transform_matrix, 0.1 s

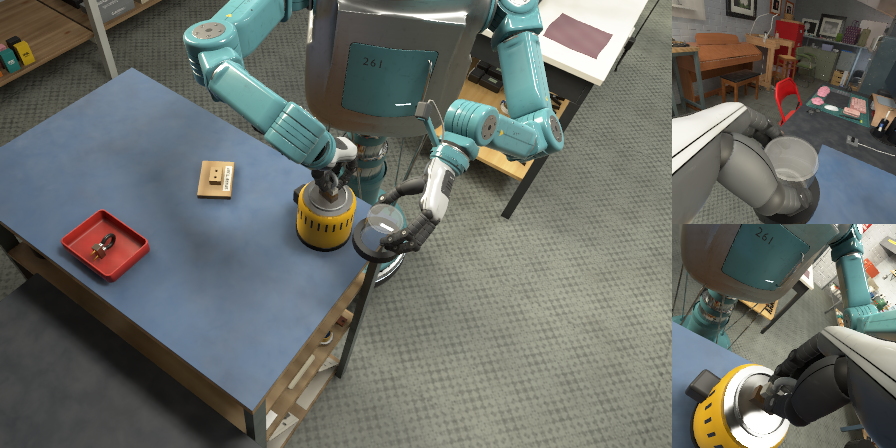R 499 -127 146, 0 0 -100, -67 74 1, 8, tips 16 32 124, 23 55 125, 4 56 125. L 624 -41 196, 18 -75 -64, -97 -23 -1, 53, tips 15 -13 124, 21 -80 125, 4 -82 125. Base. Camera 1117 -178 851, -60 7 -80, -2 99 10
right matrix: -0.742 -0.671 -0.003 0.499 -0.671 0.742 0.004 -0.127 0.000 0.005 -1.000 0.146; gripper: 0.008; thumb: 0.016 0.032 0.124; index: 0.023 0.055 0.125; middle: 0.004 0.056 0.125
left matrix: 0.144 -0.973 0.181 0.624 -0.624 -0.232 -0.746 -0.041 0.768 -0.005 -0.641 0.196; gripper: 0.053; thumb: 0.015 -0.013 0.124; index: 0.021 -0.080 0.125; middle: 0.004 -0.082 0.125
base: 0.000 0.000 0.000

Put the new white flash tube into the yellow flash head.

right matrix: -0.741 -0.671 -0.003 0.499 -0.671 0.741 0.004 -0.127 -0.001 0.005 -1.000 0.140; gripper: 0.000; thumb: 0.019 0.057 0.114; index: 0.020 0.039 0.118; middle: 0.005 0.047 0.121
left matrix: 0.144 -0.973 0.181 0.624 -0.624 -0.232 -0.746 -0.041 0.768 -0.006 -0.641 0.197; gripper: 0.038; thumb: 0.017 -0.035 0.120; index: 0.020 -0.067 0.123; middle: 0.004 -0.073 0.123
